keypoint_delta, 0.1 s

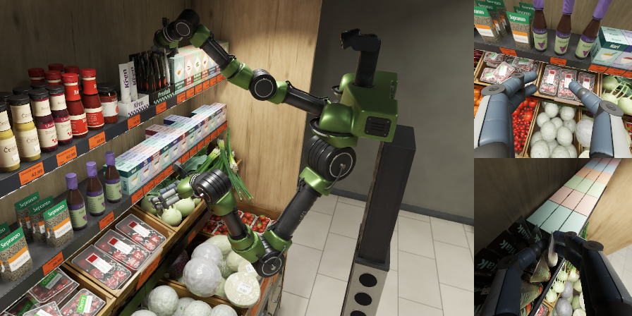R -267 277 1516, -16 56 81, 96 -9 25, 4, tips 0 -14 145, 12 7 146, -12 6 146. L -208 618 997, -84 50 20, 23 0 97, 49, tips 0 34 146, 12 -33 147, -12 -33 147. Camera 1468, 2 43 90, 100 -5 0

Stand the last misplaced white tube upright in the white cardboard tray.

R508471501490498497481498497t500507497i500494498m500493497 L501500500500499505498499496t500500500i500500500m500499500
